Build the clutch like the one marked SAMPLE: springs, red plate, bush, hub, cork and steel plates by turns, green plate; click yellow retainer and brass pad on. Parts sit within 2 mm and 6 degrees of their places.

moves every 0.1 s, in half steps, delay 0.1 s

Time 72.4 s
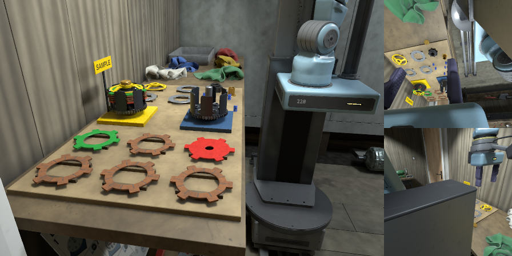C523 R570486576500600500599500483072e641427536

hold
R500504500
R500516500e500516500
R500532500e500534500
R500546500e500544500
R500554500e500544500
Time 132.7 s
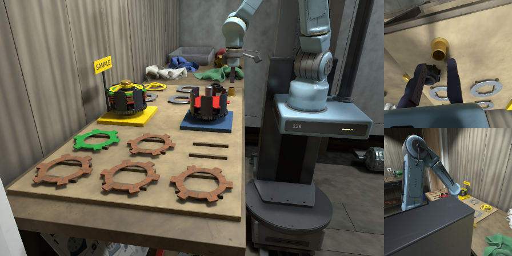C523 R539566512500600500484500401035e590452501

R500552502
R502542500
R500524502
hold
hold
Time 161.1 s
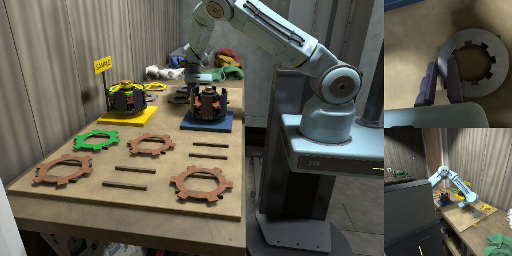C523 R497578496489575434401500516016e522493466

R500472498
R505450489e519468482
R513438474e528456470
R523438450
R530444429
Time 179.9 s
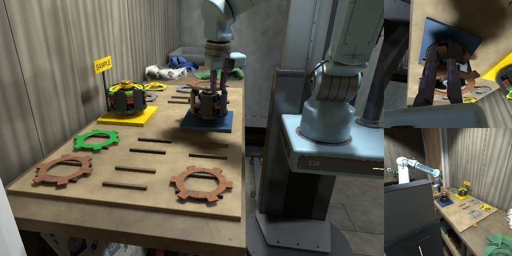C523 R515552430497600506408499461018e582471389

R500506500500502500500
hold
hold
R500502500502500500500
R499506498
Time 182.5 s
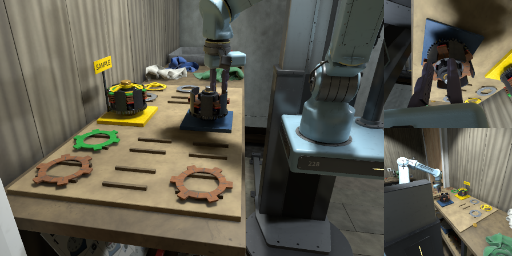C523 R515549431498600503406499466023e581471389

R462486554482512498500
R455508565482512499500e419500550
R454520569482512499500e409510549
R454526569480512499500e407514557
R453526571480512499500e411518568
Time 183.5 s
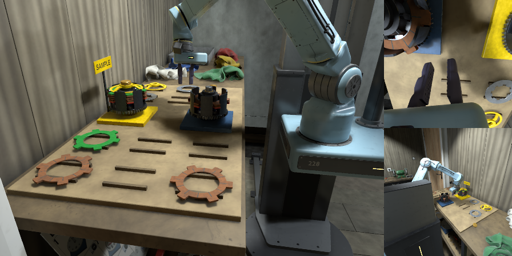C523 R490556467498594467401495490023e541475424

R441532588476516498500
R441532588476516498500
R441530586476516498500
R441530588476516498500
R441532586478516498500
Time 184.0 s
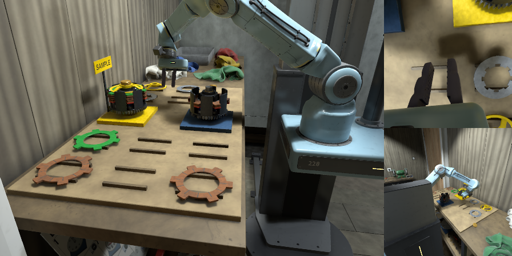C523 R474564491494584446400497506023e523490454

R444530583478516498500
R455524565482512499500
R470516544488510499500
R482508520494506500500
hold
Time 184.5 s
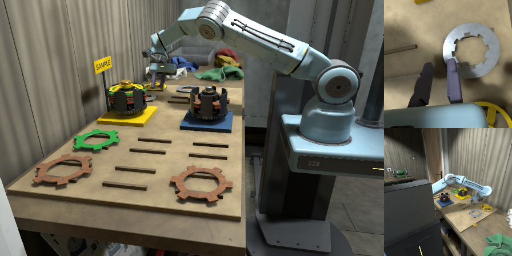C523 R462571508489574434402500517023e517509480

hold
hold
R495516486500498500500
R492530475e484518475
R491536471502498499500e483518471
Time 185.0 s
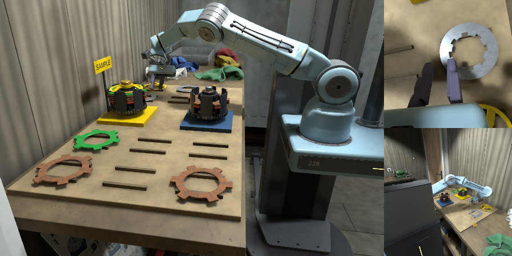C523 R461573506489574434401500517023e517510481

R494528476
R498516485500500500500
R501506496
hold
hold
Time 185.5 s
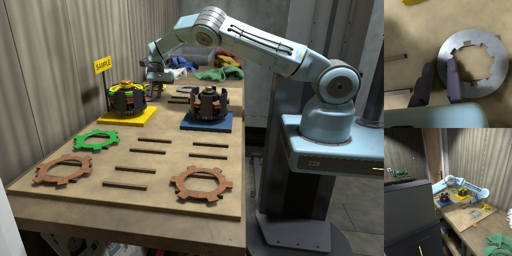C523 R460578502489575434401500516023e514513476

R500500498500500500486
hold
R500500500
hold
hold
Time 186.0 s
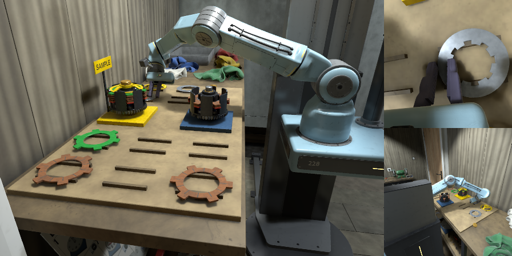C523 R460578502489575434401500516017e514513476

hold
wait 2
R500492500
R500484500
R500482500
R500484500
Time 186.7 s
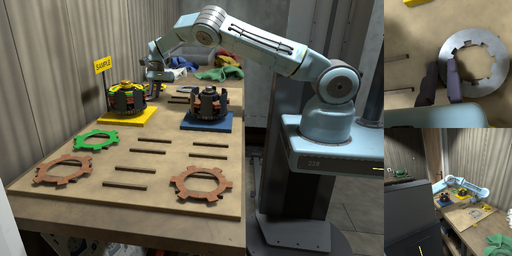C523 R460576502489575434401500516016e514512476

R500490500
hold
hold
R511492488
R525484473
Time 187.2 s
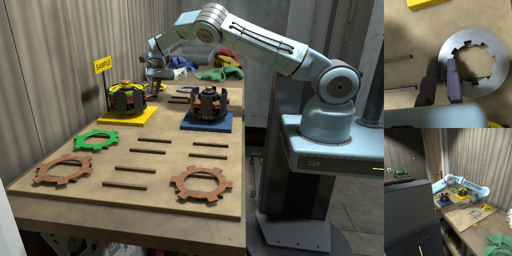C523 R460574502489575434401500516016e515511476

R541474459
R552470449
R563462438500500500500
R571460431
R573458430e542428430
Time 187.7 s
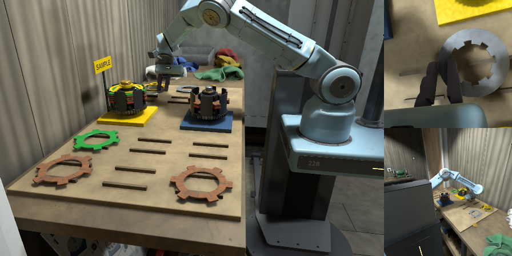C523 R472568491489575434401500517016e520496463

R572458427
R572458427
R574458428
R574458428
R574458428500500500500
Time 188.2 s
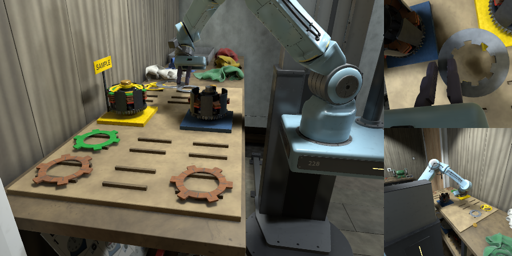C523 R491557472488575434401500517016e534477445

R572458429
R572458429498500500500
R568464435
R558472442e583460474
R547488454
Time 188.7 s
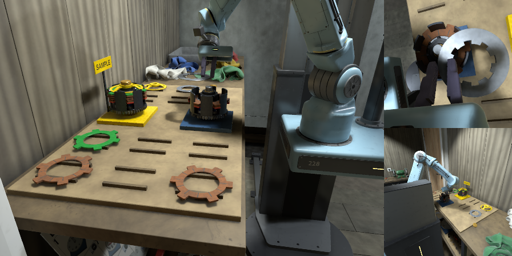C523 R511546453488574434402500518016e558460434

R536506464
R522526477
R517538484
R508538492
R503528497
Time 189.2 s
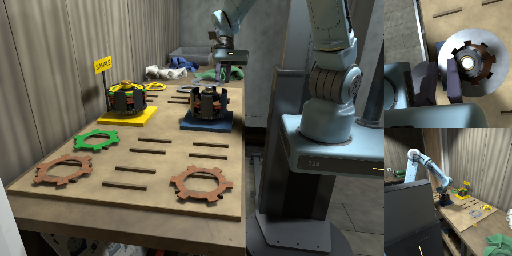C523 R520549444488574434402500517016e565458430

R500516500
hold
hold
hold
R500502502
R499506504
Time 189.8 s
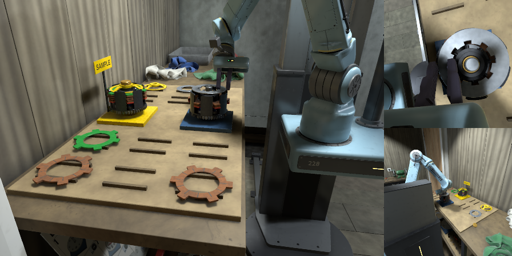C523 R520553443488574434402500517016e562459429

R499512504
R501514502
R502510500
hold
hold
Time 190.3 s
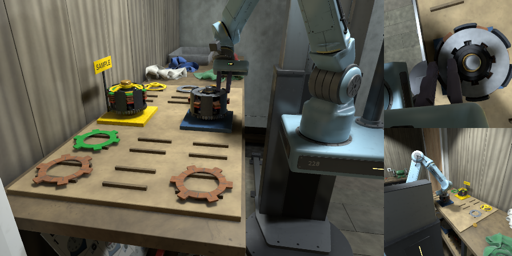C523 R520556444488574434402500517016e559461429

hold
R500500500500500500510
R500500500500500500504
hold
hold
hold
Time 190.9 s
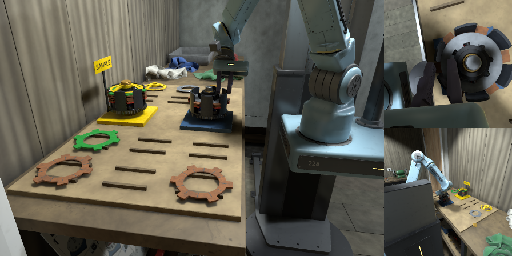C523 R520556444488574434401500517020e559461429

hold
R498488500
R498476500
R500468494504498501500
R498468485508496502500
R496478466512492501500
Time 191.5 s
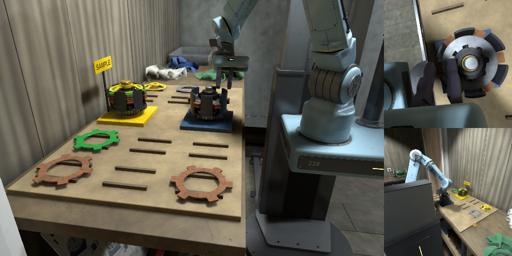C523 R520552444489575435401499517020e563459429

R493496447514490501508e534498455
R491512423518490501500e527508433
R489520406520488501500e529516419
R486524400522486502500
R486524400522486502500
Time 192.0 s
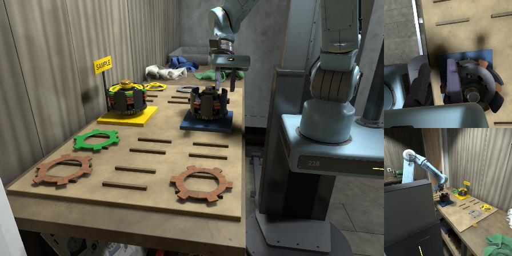C523 R518551427493584446400497507028e573459416

R486524400522486502500
R488524402522486503500
R486522401522486503500
R488522402524486502500e530554413
R486524400524486502500e530560415
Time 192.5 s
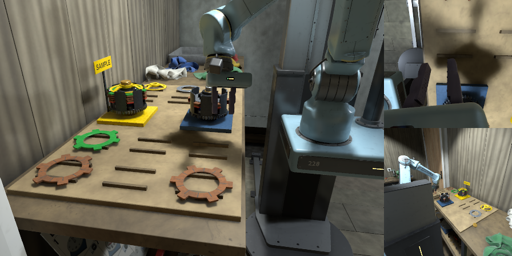C523 R514557400497593464400495493028e581469392

R487524398522486502500e525562424
R486522401522486502500e521562433
R486522401522486503500e518562438
R486522401522486503500e512564445
R486522401522486502500e506566450
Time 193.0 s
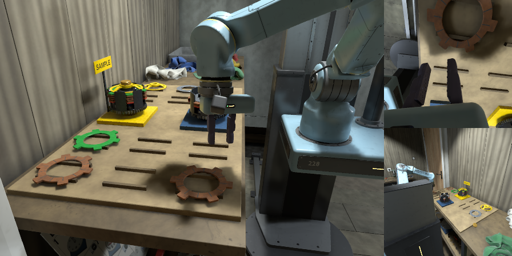C523 R510564373499599486402496479028e587485372

R487522406520486501500
R488520410520488503500
R489514431516490502500
R493510453510494501500
R495504480504496501500
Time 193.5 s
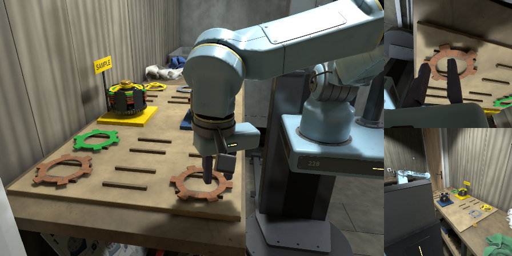C523 R507569349498600505406500467028e587501361

R500502494
hold
hold
R500520502
R501540502
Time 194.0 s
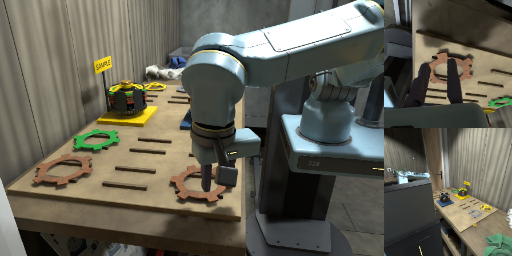C523 R507570346498600507406500465028e586503360

R501546502
R501536504
R501520504
R502506500500498500500
hold
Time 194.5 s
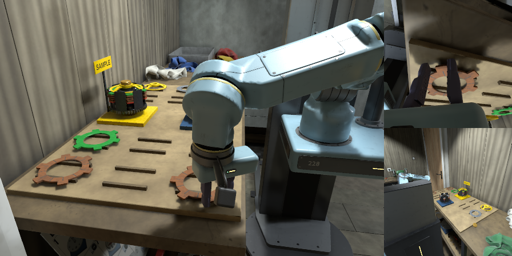C523 R507579347498600507406500466028e586508358

R500500500
R500500500500500500472
hold
hold
hold
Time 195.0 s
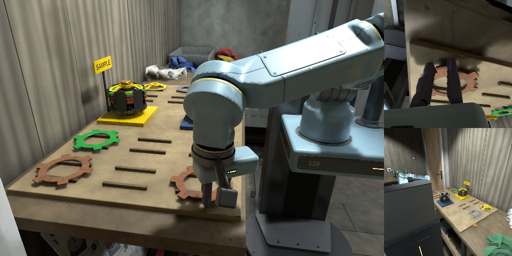C523 R507579347497600507406500465019e586507358

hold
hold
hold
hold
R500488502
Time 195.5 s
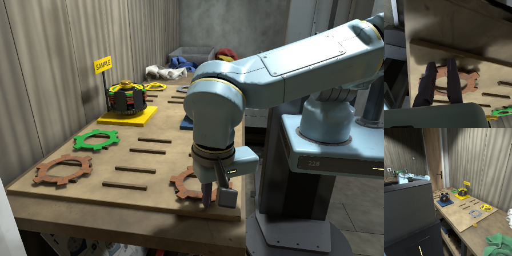C523 R507579347497600507406500465018e586507358

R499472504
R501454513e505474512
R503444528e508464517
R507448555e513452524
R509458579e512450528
